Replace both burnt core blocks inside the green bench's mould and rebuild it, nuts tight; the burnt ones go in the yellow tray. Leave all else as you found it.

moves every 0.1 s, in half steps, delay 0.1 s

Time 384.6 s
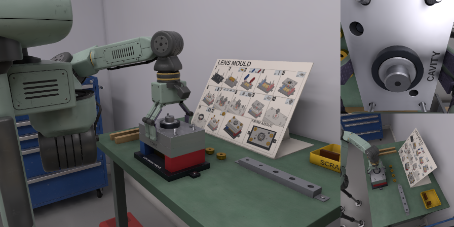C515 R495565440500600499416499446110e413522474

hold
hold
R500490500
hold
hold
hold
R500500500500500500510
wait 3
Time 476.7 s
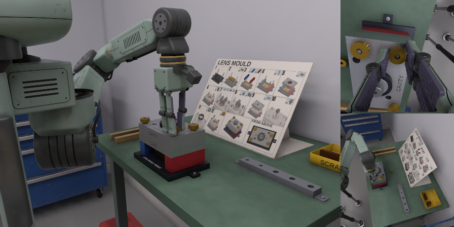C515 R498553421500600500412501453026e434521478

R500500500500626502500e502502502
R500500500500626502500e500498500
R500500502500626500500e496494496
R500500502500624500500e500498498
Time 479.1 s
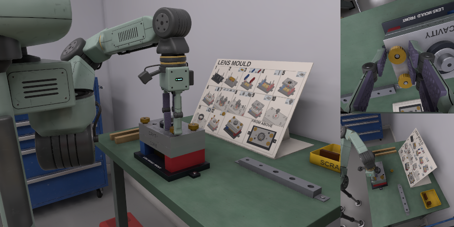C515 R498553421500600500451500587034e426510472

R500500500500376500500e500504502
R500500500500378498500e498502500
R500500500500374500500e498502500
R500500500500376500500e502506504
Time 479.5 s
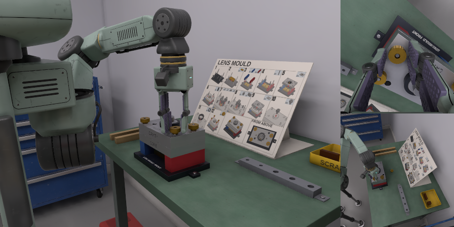C515 R498553421500600500401500516034e426510471

R500500500500376500500e500500500
R500500500502374500500e500498500
R500500500502376500500e498494496
R500500500500376500500e498498498
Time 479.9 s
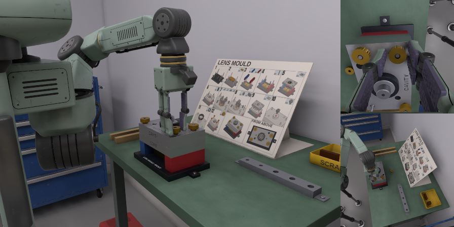C515 R499553421500600500426500433034e426510471

R500500500500374500500e500502502
R500500500500376500500e500500500
R500500500500374500500e500500500
R500500500500376500500e500500500
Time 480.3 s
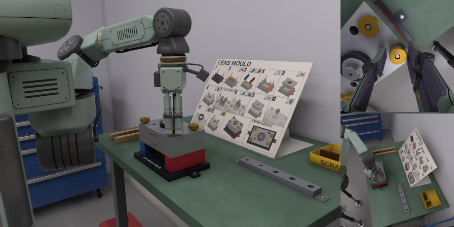C515 R499553421500600500507500400034e426510471

R500500500500378500500e500500498
R500500500502374500500e500500500
R500500500502376500500e500500500
R500500500500380500489e498498498
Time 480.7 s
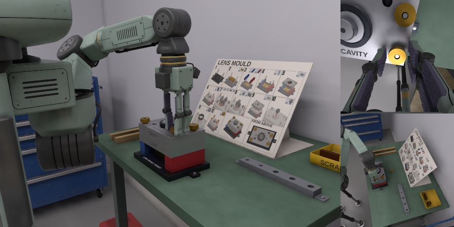C515 R499553421500600500582500442034e426510471

R500500500500414500500e496496496
R500500500500464500500
R500500498500492500500
R500500498500500500494
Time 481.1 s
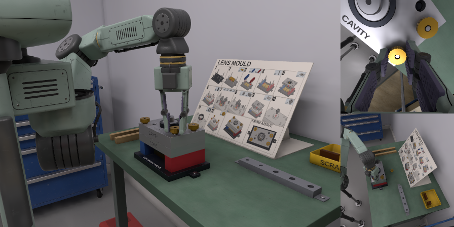C515 R498553421500600500597500478026e425509471

hold
R500500498500504500500
R500500498500542500500
R500500498498590500500
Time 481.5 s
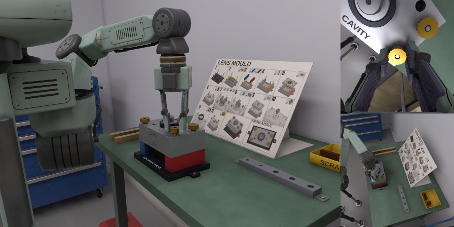C515 R498553421500600501595500468026e426511472

R500500498498620500500
R500500498498626500500e546556529
R500500498498628500500e521522511
R500500498498628500500e506508504
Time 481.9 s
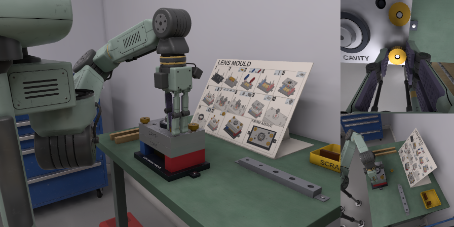C515 R499554421500600500537500407026e434521478

R500500500500626500500e502502500
R500500500500626500500e496496498
R500500500498626500500e498498498
R500500500500626502500e500498500
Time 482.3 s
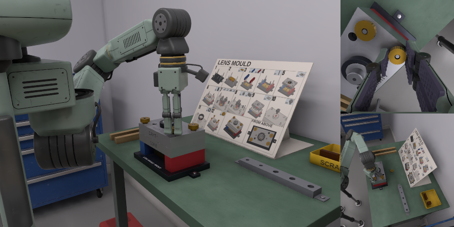C515 R499554421500600500450500413026e434521478

R500500500500626502500e504502502
R500500500500626500500e500500500
R500500500498624500500e494496498
R500500502500626500500e498500500
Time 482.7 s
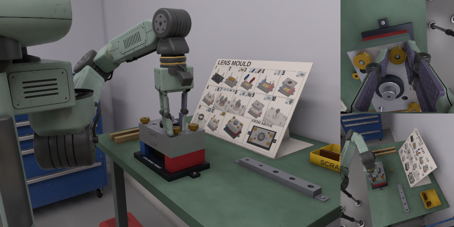C515 R498554421500600500401500486026e434521478

R500500502500624500500e500500500
R500500502500624500500e504502500
R500500502500626500500e500498498
R500500502500626500500e504504502
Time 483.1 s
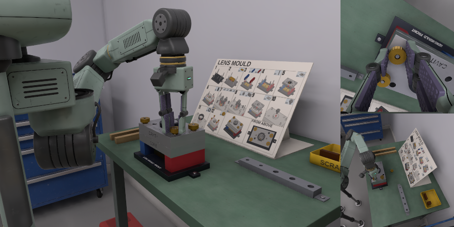C515 R498554421500600500427500569026e434521478

R502500502500624500500e502500500
R502500502500626500500e498494498
R502500502500624500500e513516507
R502500500500620498500e541552519
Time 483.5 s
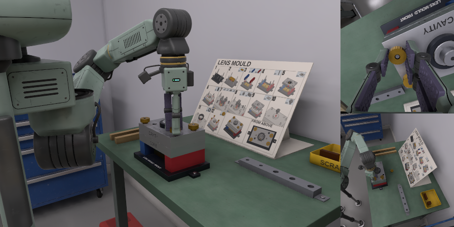C515 R498554421499600500507500600026e435522478

R502500500500588498500
hold
R502500500500508500500
hold
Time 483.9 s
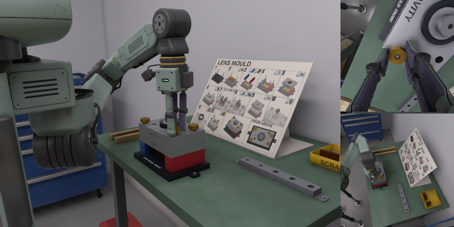C515 R498554421500600500545500589026e441529480

R502500500500500500510
R502500500500500500508
hold
hold
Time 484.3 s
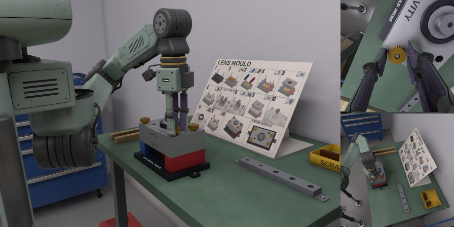C515 R499554421500600500545500589034e441529480

R500500500500496500500
R500500500500458500500e471470492
R500500500500412498500
R498498500500384498500e431422467
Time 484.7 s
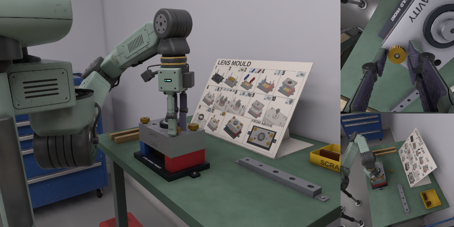C515 R499554421500600500517500599034e436523478

R498500500500376500500
R500500500500376500500e447434462
R500500500500376500500e474468480
R500498502500376498500e494496496
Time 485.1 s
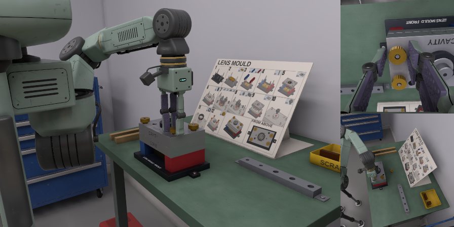C515 R498554421500600501432499574034e426510471

R502500500500378498500e498502500
R500500500500378500500e500500500
R500500500500376500500e500502500
R500500500500376500500e498500500
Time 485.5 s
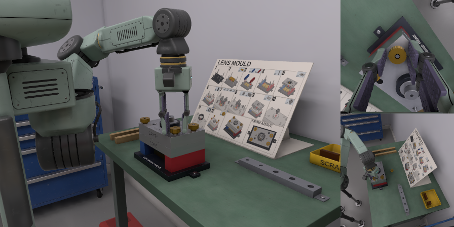C515 R498554421500600500400500494034e426510471

R500500500500376500500e500502502
R500498500500374500500e500500500
R500500500500378500500e500500500
R500500500500374500500e502504502
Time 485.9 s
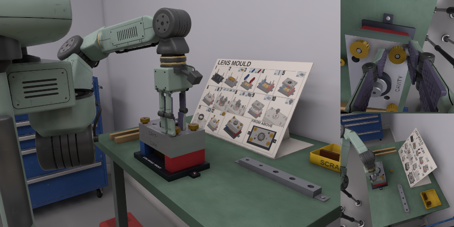C515 R499554421500600500442500418034e426510471

R500500500500374500500e500500500
R500500500502374500500e500500500
R500500500502376500500e504504502
R500500500500374500500e500500500
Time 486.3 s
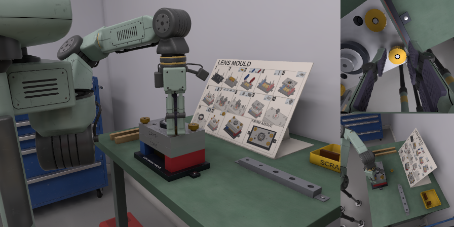C515 R498554421500600500529500404034e426510472

R500500500500378500500e500498500
R500500500500376500500e498494496
R500502500500378500489e498498498
R500500500500414500500e500500500
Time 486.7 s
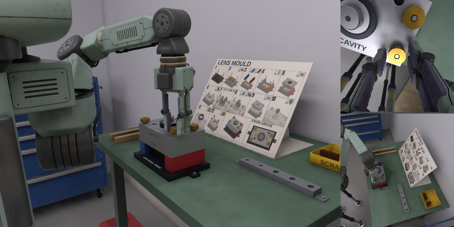C515 R499554421500600500593500462032e425509471

R500500500500464500500
hold
R502500498500500500494
hold
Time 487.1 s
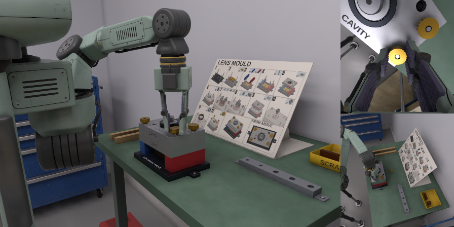C515 R498554421500600500598500478026e425509471

R502500498500504500500
R502500498500542500500
R502500498500590500500
R502500498498620500500
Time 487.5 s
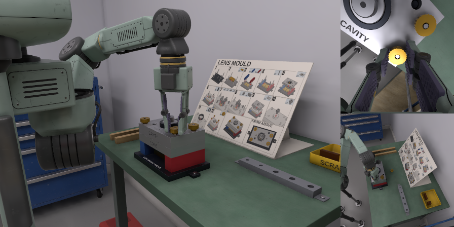C515 R498554421500600501587500450026e429515474

R500500498498624500500e538548523
R500500498498628500500e517524511
R500500498498630500500e502504502
R500500498498628500500e496498498
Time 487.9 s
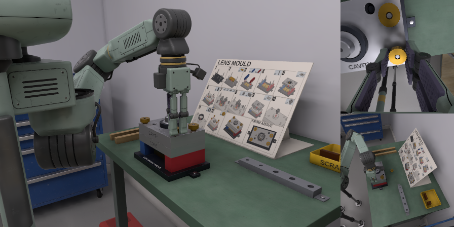C515 R499554421500600501516500401026e434521478

R500500498498628500500e498500500
R500500500498626500500e498502500
R500500500498626500500e502506502
R500500500500626502500e500498500
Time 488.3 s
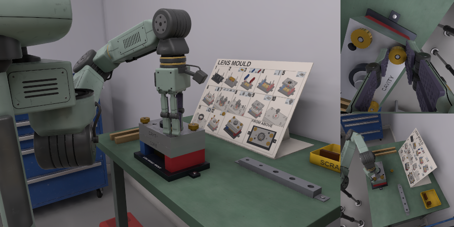C515 R499554421501600500431500428026e434521478

R500500500500622502500e504502502
R500500500500626500500e500500500
R500500500498626500500e496496498
R500500502500626500500e500498498
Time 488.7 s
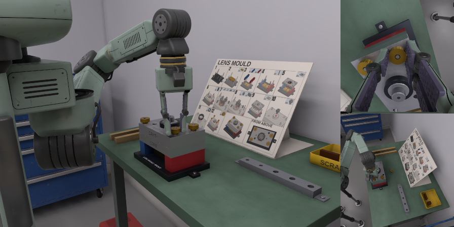C515 R498554421500600500400500508026e434521478

R500500502500626500500e500500500
R500500502500626500500e504504502
R500500502500624500500e502498498
R500500502500626500500e498496498
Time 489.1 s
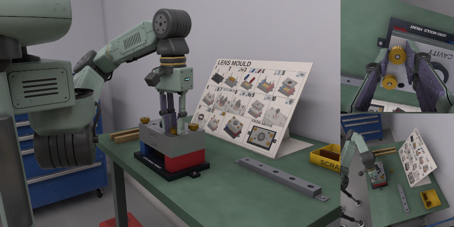C515 R498554421500600500444500583026e434521478

R500500502500626500500e500498498
R502500502500626500500e523522508
R502500502500620500500e527534514
R502500502500586498500e515520507
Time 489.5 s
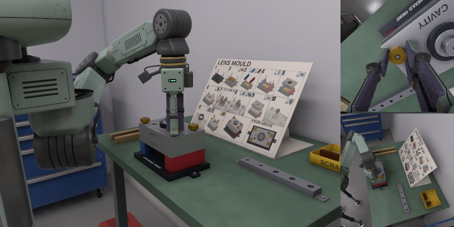C515 R498554421499600500530500595026e437525479

R502500500500536498500
hold
hold
R502500500500500500510
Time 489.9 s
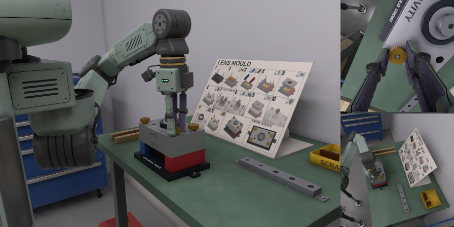C515 R498554421500600500545500589026e438525479

R502500500500500500508
hold
hold
R500500500500480500500
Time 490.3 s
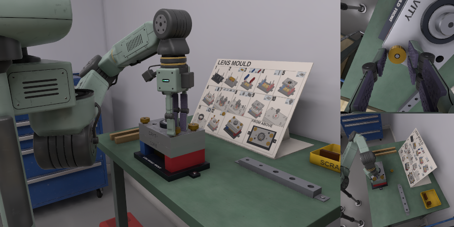C515 R498554421500600500545500589034e438525479

R500500500500434500500e461454483
R500498500500396500500
R498498500500380500500
R500500502500378500500e455448467
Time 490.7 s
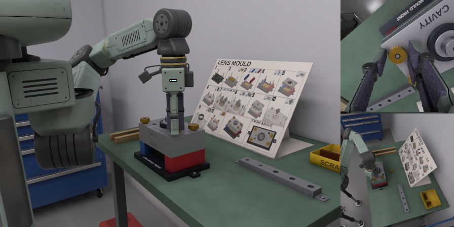C515 R498554421500600500483500599034e429513474

R500500502500376500500e479478483
R500500500500378498500e494496494
R500500498502376498500e498500500
R500500500502376500500e504504504
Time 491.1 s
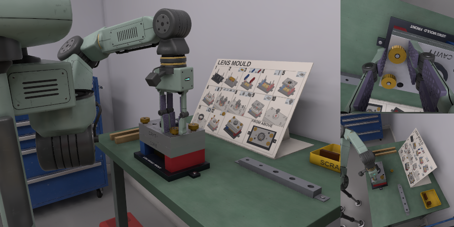C515 R498554421500600500413500549034e426510471

R500500500500374500500e502502502
R500500500500374500500e500500502
R500500500500376500500e502504504
R500500500500376500500e500502500
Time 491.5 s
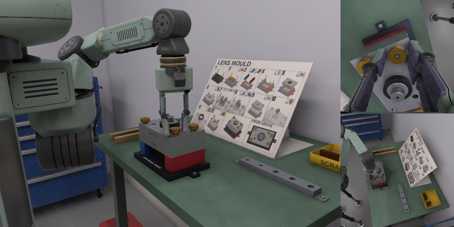C515 R498554421500600500407500462034e426510472

R500500500500376500500e500502500
R500500500500376500500e496496496
R500500500500374500500e500500500
R500500500500374500500e502504502
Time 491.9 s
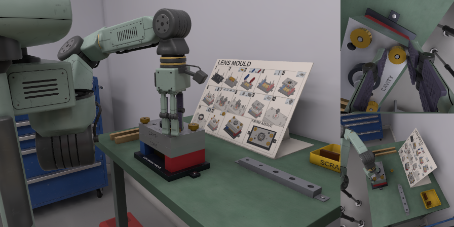C515 R498554421500600500472500404034e426510472

R500500500502376500500e500498500
R500500500502376500500e500498500
R500500500500376500500e502504502
R500500500500378500500e500502500
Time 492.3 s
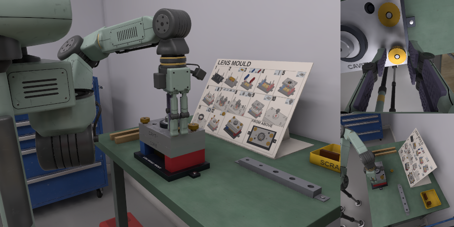C515 R498554421500600500557500418034e426510472

R500500500500376500500e500500500
R500500500500378500500e502500500
R500500500500374500500e500498500
R500500500500392500466e491486491
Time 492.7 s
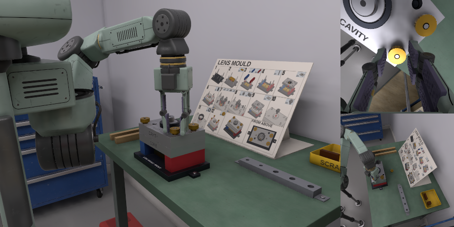C515 R499554421500600500600500493034e426510472

R500500500500438500500
hold
hold
hold
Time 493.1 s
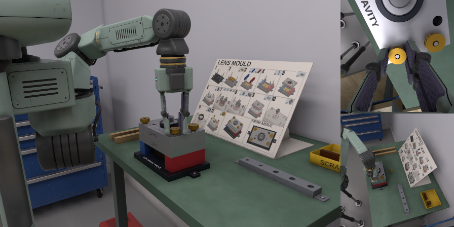C515 R498554421500600500598500520026e424508470

hold
hold
hold
hold
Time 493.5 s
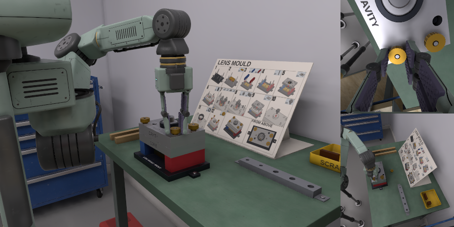C515 R498554421500600500598500520026e424508470

hold
R500500500500548500500
R500500500500596500500e551566540
R500500500500620500500
R502500500500622500500e538546523
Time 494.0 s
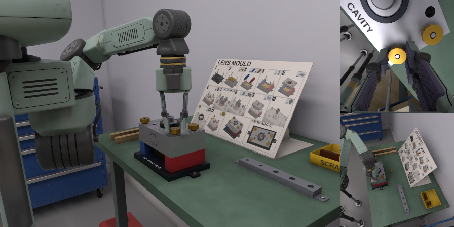C515 R498554421500600500597500477026e432519477

R502500500500622500500e513516507
R500500500500620500500e498500500
R500500500498620500500e500500500
R500500500498620500500e498496498
